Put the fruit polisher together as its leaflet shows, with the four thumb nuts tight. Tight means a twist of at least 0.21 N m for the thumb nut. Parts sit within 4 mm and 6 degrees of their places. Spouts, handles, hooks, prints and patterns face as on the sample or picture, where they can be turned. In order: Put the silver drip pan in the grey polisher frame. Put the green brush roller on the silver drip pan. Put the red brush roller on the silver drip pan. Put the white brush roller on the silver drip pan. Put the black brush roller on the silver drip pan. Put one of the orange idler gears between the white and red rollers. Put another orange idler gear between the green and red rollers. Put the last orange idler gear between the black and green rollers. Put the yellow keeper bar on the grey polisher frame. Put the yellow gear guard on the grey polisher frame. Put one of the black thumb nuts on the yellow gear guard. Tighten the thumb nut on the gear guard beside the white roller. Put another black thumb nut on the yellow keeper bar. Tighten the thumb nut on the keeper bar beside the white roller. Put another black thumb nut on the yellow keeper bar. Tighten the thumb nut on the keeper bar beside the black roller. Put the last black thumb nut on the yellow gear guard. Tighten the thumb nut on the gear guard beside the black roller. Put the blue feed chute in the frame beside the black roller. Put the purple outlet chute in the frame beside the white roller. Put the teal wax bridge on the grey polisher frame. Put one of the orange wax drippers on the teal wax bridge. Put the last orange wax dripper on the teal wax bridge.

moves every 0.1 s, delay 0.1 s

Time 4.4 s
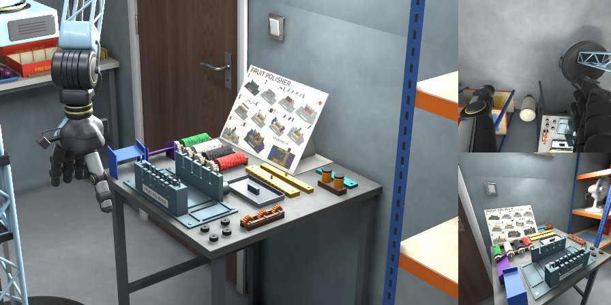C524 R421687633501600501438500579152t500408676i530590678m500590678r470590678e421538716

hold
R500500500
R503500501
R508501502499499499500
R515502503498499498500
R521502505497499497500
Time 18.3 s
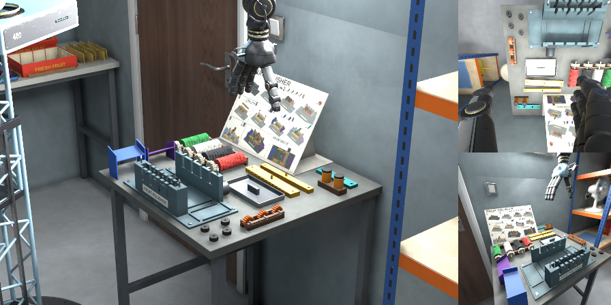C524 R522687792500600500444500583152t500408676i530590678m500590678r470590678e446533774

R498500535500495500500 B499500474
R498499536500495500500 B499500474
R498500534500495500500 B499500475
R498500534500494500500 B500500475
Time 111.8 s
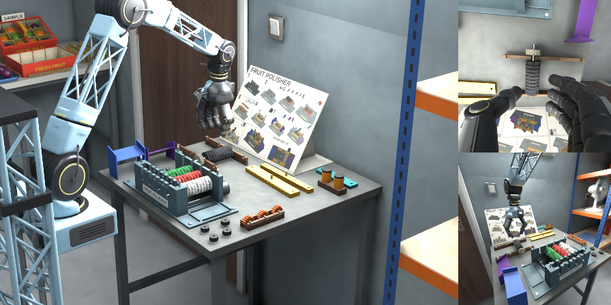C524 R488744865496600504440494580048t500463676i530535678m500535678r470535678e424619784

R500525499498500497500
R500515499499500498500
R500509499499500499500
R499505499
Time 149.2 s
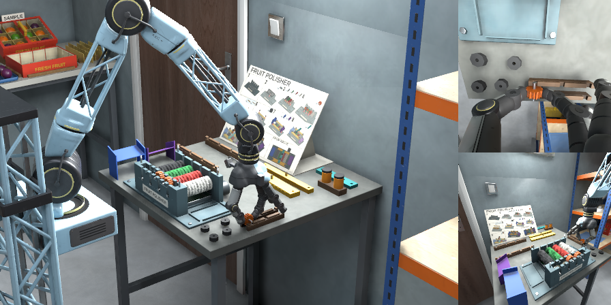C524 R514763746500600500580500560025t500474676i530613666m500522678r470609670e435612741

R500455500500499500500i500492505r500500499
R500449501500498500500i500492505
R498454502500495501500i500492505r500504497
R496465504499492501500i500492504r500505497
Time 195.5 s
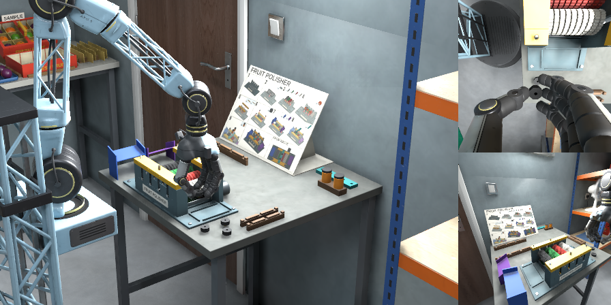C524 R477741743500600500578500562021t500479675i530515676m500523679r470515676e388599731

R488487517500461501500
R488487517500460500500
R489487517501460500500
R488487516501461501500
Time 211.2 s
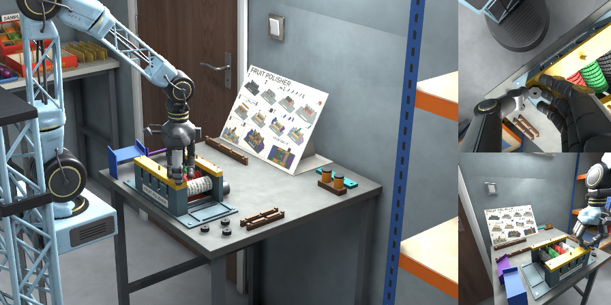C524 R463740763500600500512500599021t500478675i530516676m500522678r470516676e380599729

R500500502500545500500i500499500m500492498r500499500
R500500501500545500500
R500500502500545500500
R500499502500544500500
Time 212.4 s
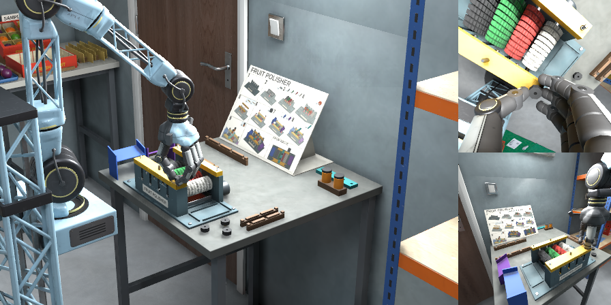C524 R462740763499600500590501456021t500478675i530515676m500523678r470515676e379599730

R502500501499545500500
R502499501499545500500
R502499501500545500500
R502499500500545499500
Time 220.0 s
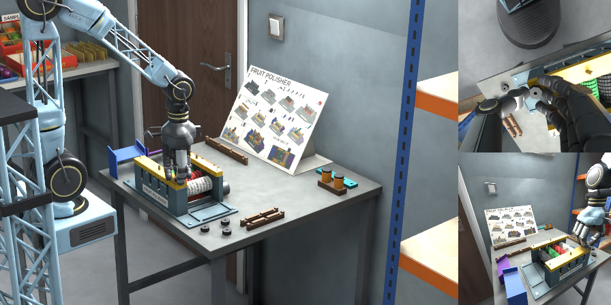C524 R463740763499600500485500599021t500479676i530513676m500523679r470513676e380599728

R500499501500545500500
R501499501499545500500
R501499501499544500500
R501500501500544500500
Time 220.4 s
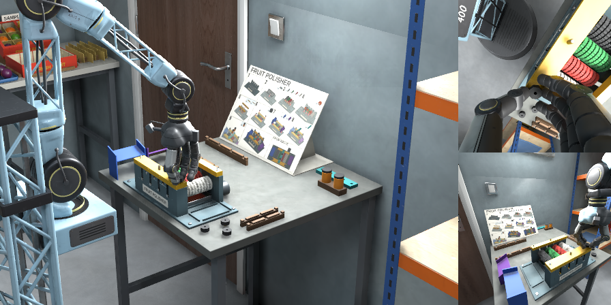C524 R463740763499600500546500589021t500478676i530513676m500523679r470513676e380599728

R501499501500545499500
R501499501500545500500
R501500501499545500500
R502499501499545500500
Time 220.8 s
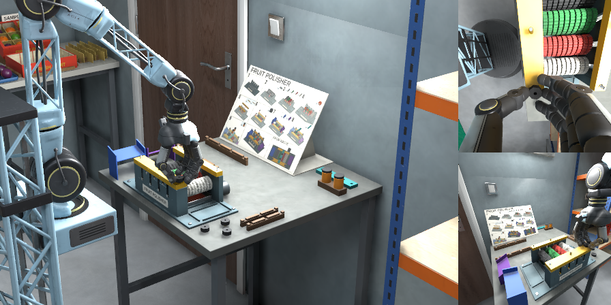C524 R463740763499600500590500545021t500478676i530513676m500522679r470513676e379599729

R501499501500545500500
R502499501500544500500
R502499500500544500500
R502499501499545500500
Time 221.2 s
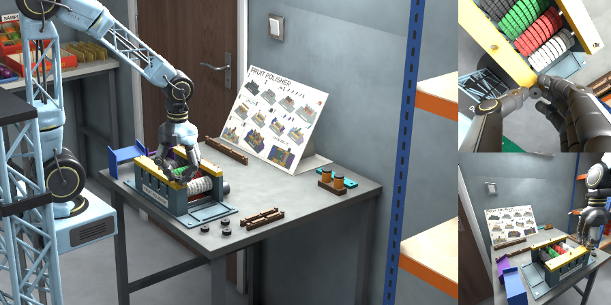C524 R463740763499600500599501483021t500478676i530513676m500522679r470513676e379599729

R502499500499545500500
R502499500500545500500
R502499500500545499500
R501499500500545500500
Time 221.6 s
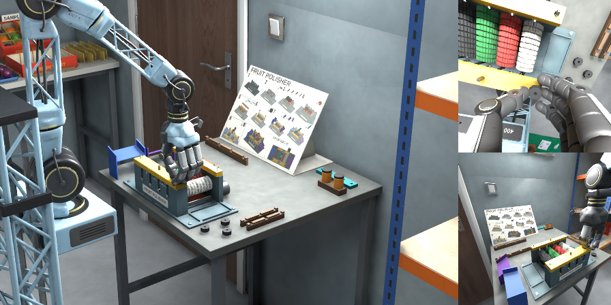C524 R463740763499600500570501428021t500478676i530513676m500522679r470513676e379599730

R501499500500545500500
R502499500500545500500
R501499499499544500500
R501499499499544500500
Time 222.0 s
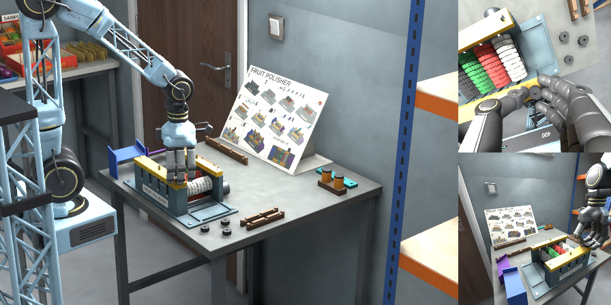C524 R463740763500600500513500401021t500478676i530513676m500523679r470513676e379599730

R501499499500545500500
R501499499500545500500
R501499499500545500500
R501499499499545500500
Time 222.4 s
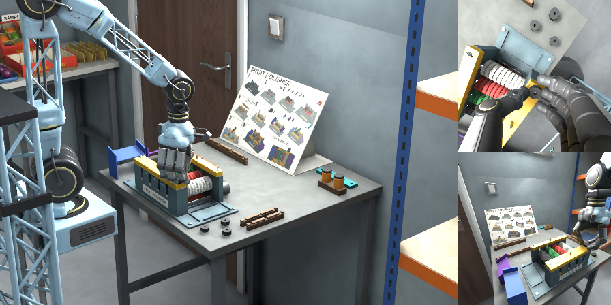C524 R463740763499600500453500412021t500478676i530513676m500523679r470513676e379599731

R500499499500539500500
R500499499500527500500
R500499499500514500500
hold
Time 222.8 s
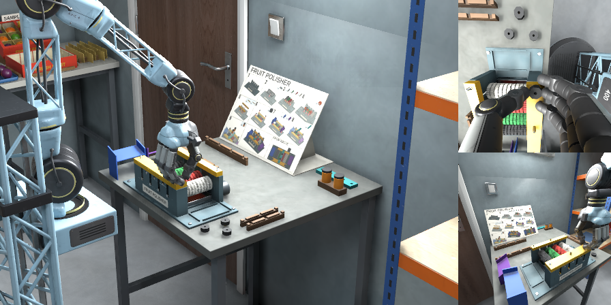C524 R463740763500600500417500444021t500479676i530513676m500523679r470513676e379599731

R500499500500501500500
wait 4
R500499499
R500498499
hold
Ri500499500m500488496r500499500
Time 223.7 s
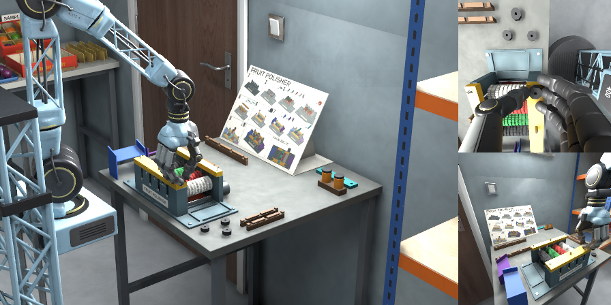C524 R463740763499600500416500445021t500479676i530513676m500523679r470513676e379599731

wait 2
R499498499500499500500t500506498m500493498
R498498499500497500500t500501500m500499500
R498497499500491500500t500499500i500501500m500501500r500501500
R499497499500483500500i500502500r500502500
R500498499500471500500t500500499m500502500
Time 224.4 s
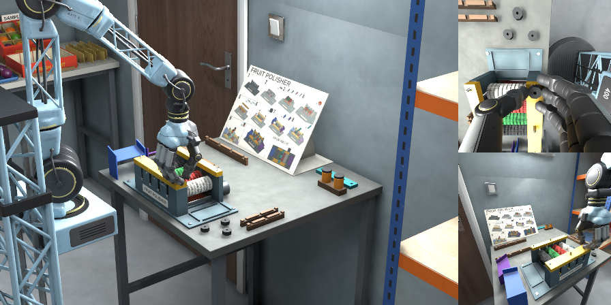C524 R463740763499600500419500441024t500476677i530513676m500523679r470513676e379599731

R500499499500461500500i500503500m500502500r500503500
R500500499501456500500t500497499i500505500m500505500r500505500
R500500500501455500500t500495499i500510501m500504499r500510501
R500500500501455500500t500494499i500510501m500502499r500510501
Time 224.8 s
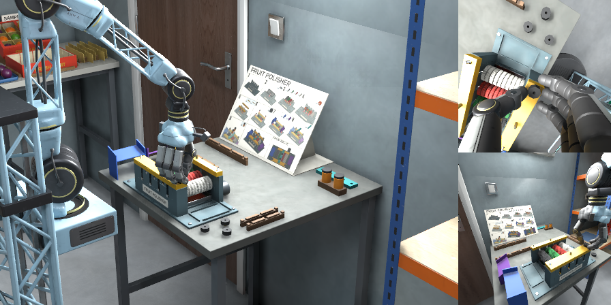C524 R463739763499600500457500410028t500474676i530516676m500526679r470516676e378599731

R500500500500456500500t500497500i500508501m500500499r500508501
R500500500500456500500i500504501r500504501
R501500500501455500500t500501501m500499500
R501500500501455500500
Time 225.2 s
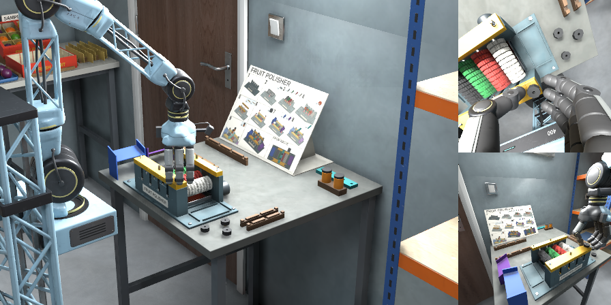C524 R463739763499600500518500402034t500470675i530526677m500528678r470526677e379599730

R500500500501455499500t500501500
R500500501500456499500
R500499500500456500500
R501499500500455500500
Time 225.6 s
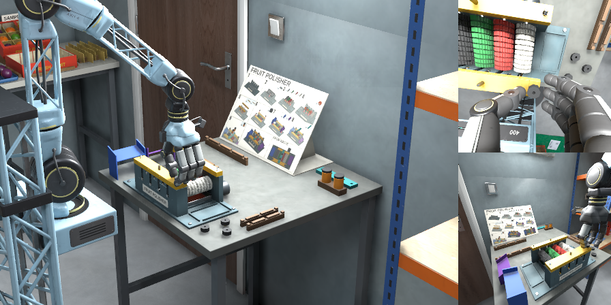C524 R463739763500600500573500431033t500471676i530526678m500527678r470526678e379599729

R500500500500455500500
R500500500500455500500
R500500501500456500500
R500500500501456500500
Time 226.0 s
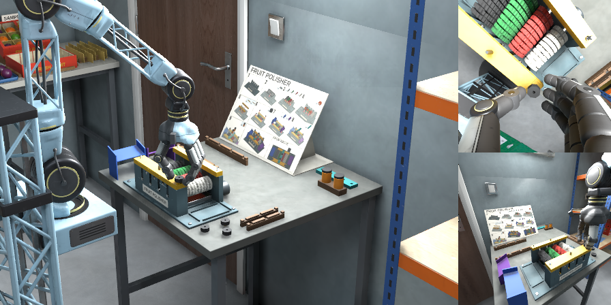C524 R463739763500600500599500488032t500471676i530526678m500527678r470526678e379599729

R500500500501455500500
R500500500500455500500
R500500501500455500500
R499500501500455500500
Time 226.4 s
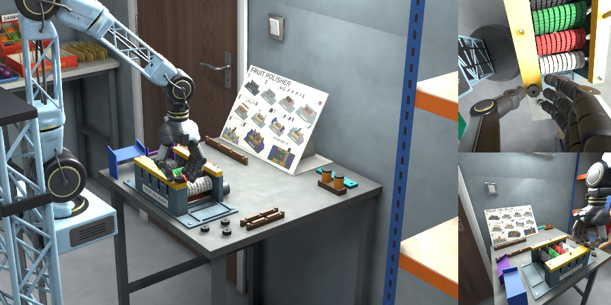C524 R463739763500600500587500549032t500471676i530526678m500527678r470526678e379599728

R500500500500456500500
R500500500500456500500
R500500500500455500500
R499500500500455500500
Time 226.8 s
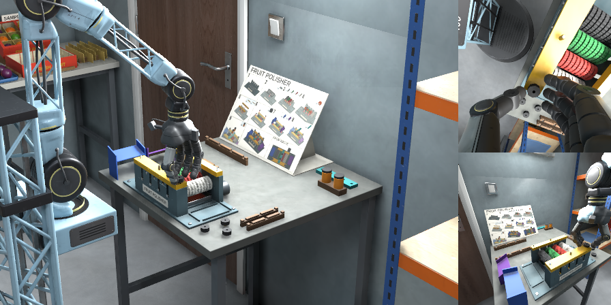C524 R463739763500600500542500591032t500471676i530526678m500527678r470526678e379599728

R499500500500455500500
R499500500500456500500
R500500500500456500500
R500500500501455500500
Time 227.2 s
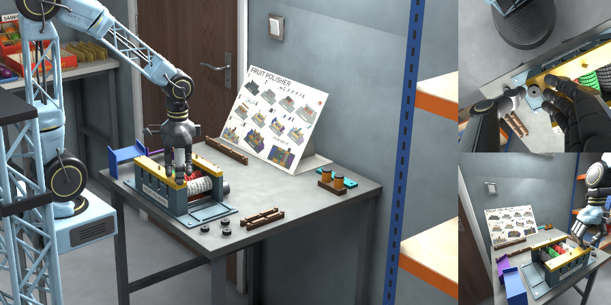C524 R463739763500600500480500598032t500471676i530526678m500527678r470526678e379599727

R500500500501455500500
R500500499500456500500
R500499500500456500500
R500500500500455500500
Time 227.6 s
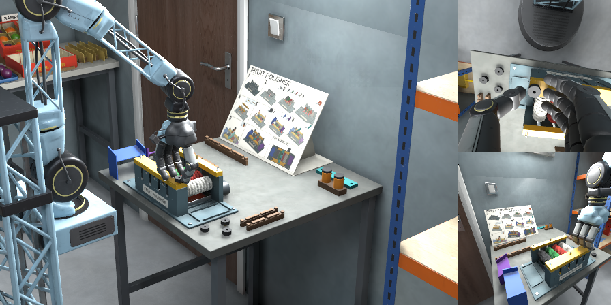C524 R463739763500600500426500568032t500471676i530526678m500527678r470526678e380599726

R500500500500455500500
R500500499500455500500
R500500499500459500500
R500501499500468500500
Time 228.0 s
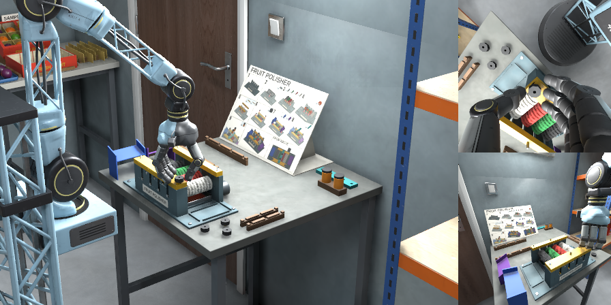C524 R463739763500600500401500511032t500471676i530526678m500527678r470526678e380599726

R500502500500479500500
R500502500500490500500
hold
hold
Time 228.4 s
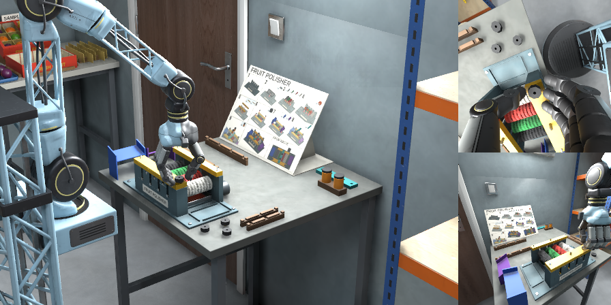C524 R463740763500600500403500477032t500471676i530526678m500527678r470526678e381599726

hold
R501500501t500503500i500498500m500496500r500498500
R501500501500501500500t500505500i500496500m500494500r500496500
R501500501500503500500i500496500r500496500
R500500500500505500500t500505500i500496500m500499499r500496500
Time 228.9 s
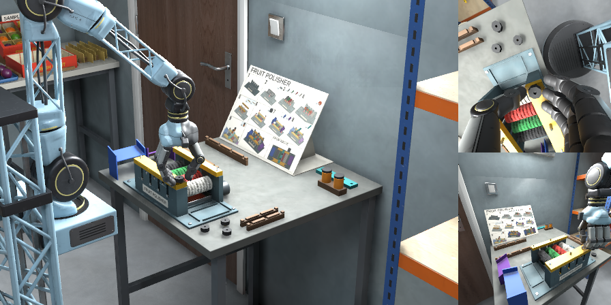C524 R463740763500600500402500478028t500473676i530525678m500524679r470525678e381599726

R500500500500509500500t500505500i500496500r500496500
R500500500500514500500t500499500i500496500r500496500
R500500500500522500500t500499500i500496500m500499500r500496500
R500500499500530500500i500496500r500496500
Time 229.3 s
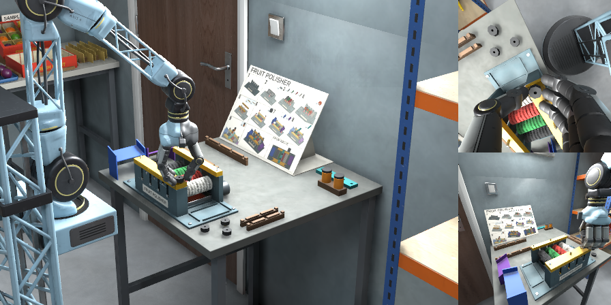C524 R463740763500600500400500490025t500476676i530520678m500525678r470520678e381599726

R500500499500538500500i500496500m500499500r500496500
R500500500500542500500i500496500r500496500
R500500500500544500500i500496500m500501500r500495500
R500500500499545500500i500495500m500501500r500495500
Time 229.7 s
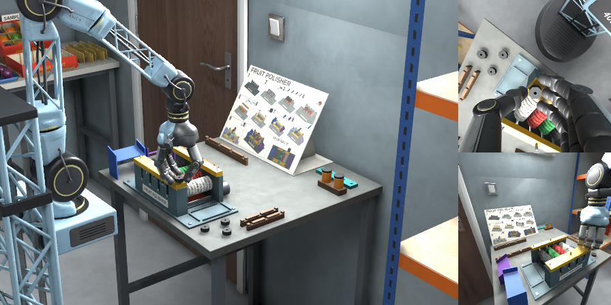C524 R463740763500600500408500539026t500475676i530516678m500524678r470516678e380599727

R500500500499545500500i500495500r500495500
R500500500500545500500i500495500m500499500r500495500
R500500500500545500500i500495500r500495500
R499500500500545500500t500507498i500498499m500496499r500498499
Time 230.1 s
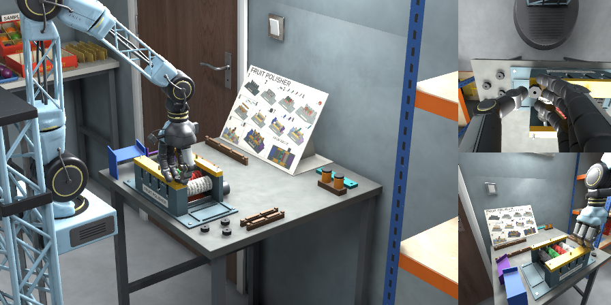C524 R463740763500600500449500586027t500475676i530510678m500525678r470510678e380599727

R500500500500544500500t500515495i500495497m500492498r500495497
R500500500500544500500t500501500i500499500m500497500r500499500
R499500501500545500500t500505498i500499500m500497499r500499500
R499500501500545500500t500512496i500496499m500492498r500496499
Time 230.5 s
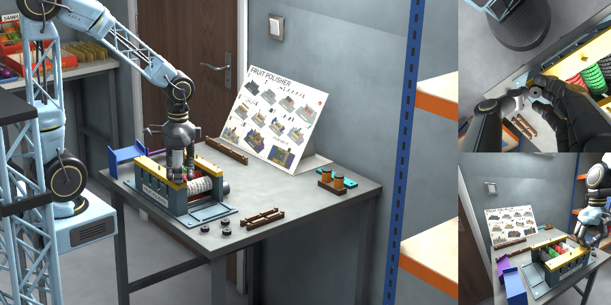C524 R463740763500600500509500600023t500477676i530506676m500524678r470505676e380599728

R500500500500545500500t500520491i500492496m500489496r500492496
R500499501500545500500t500519492
R500499502500545500500t500518492i500495498m500488496r500495498
R501499502500544500500t500517493
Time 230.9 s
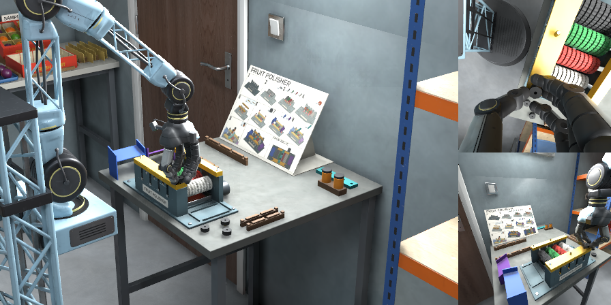C524 R463740762500600500566500575021t500479675i530500674m500524678r470500674e379599728

R501499502500544500500
R502499502500545500500m500487496
R502499502500544500500
R502499502500537500500t500517493
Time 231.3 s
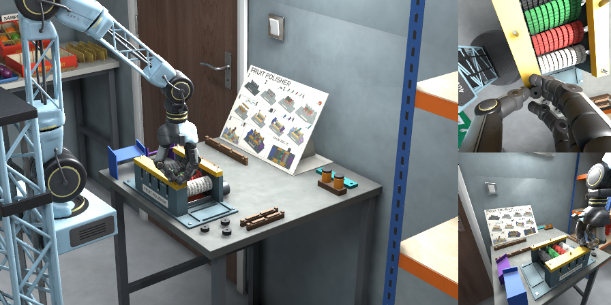C524 R462740763500600500598500522021t500479675i530498673m500524678r470497674e379599729

R502499501500531500500
R502499501500528500500
R503499501500527500500
R503499501500527500500
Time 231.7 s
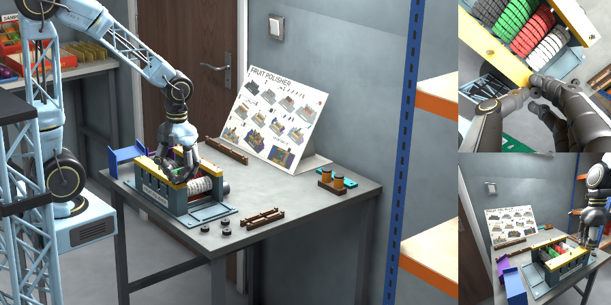C524 R462740763500600500597500474021t500479675i530498673m500524678r470497673e379599729

R503499501500527500500
R503499500500527500500
R503499500500527500500
R503499500500527500500
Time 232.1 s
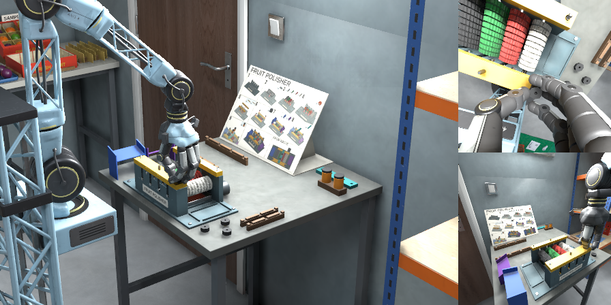C524 R462740763499600500580501440021t500479675i530498673m500524678r470497673e379599730

R502499500500527500500
R502499500500527500500
R502499500500527500500
R503499499500527500500m500486495
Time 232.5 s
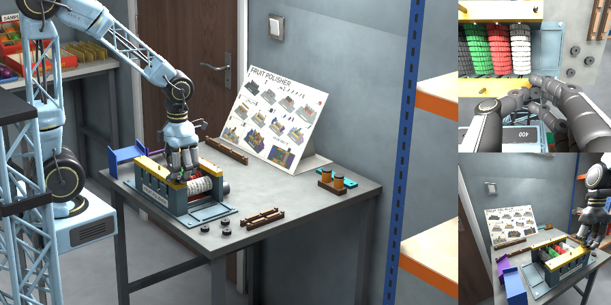C524 R462740763499600500552500415021t500479675i530498673m500524678r470497673e379599730

R502499499500527500500
R502499499500528500500
R502499499500528500500
R502499499500527500500
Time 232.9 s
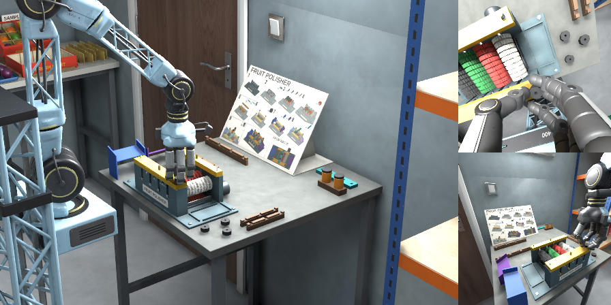C524 R462740764499600500516500401022t500479675i530498673m500524678r470497673e379599730

R502499498499527499500t500516494m500485495
R502499498499528499500
R502499498500526500500
R503499498500520500500
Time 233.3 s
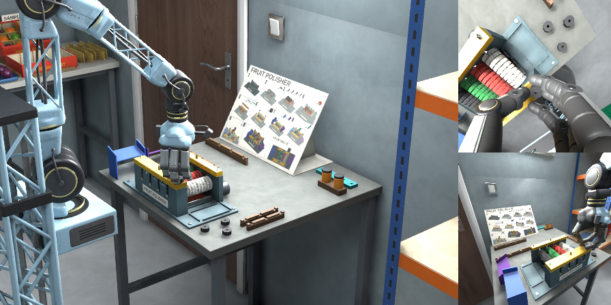C524 R462740764500600500479500402021t500479675i530498673m500524678r470497673e379599731

R502499497500514500500
R501499498500510500500i500499500r500499500
R501499498500509500500m500485495
R501499498500509500500
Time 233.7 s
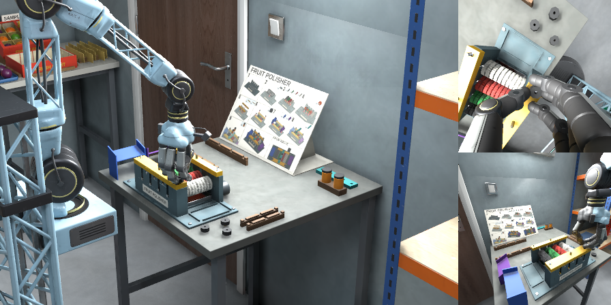C524 R463740764500600500457500410020t500480675i530498673m500524678r470497674e379599731

R500500498500511500500m500484495
R500500498500517500500t500515494
R500500498499522500500
R500500498499520500500
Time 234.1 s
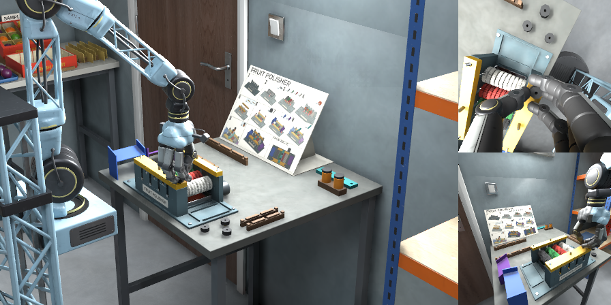C524 R463740764500600501443500418020t500481675i530497673m500524678r470497673e379599731

R499500498500516500500
R499500498500513500500
R499500498500512500500
R499500498500512501500
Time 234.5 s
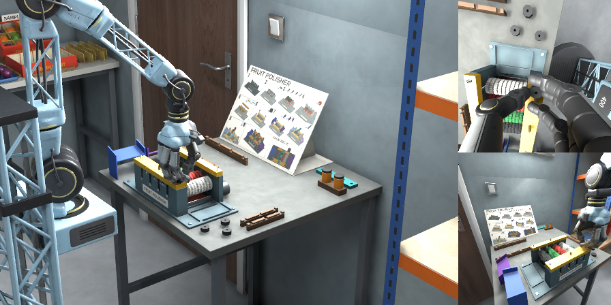C524 R463740764500600501425500434020t500481675i530497673m500524678r470497673e379599731

R499500498500512501500
R500500500500497500500
hold
hold
